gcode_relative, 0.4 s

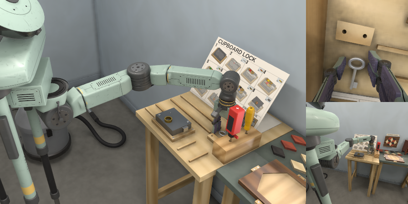R 891 2 19, 0 0 -100, -59 80 0, 45. Base. Camera 464 -1026 932, 10 81 -58, 99 -12 0

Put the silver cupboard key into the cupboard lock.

G91 G1 X0.1 Y0.0 Z0.0 A0.0 B0.0 C0.0 S22.2
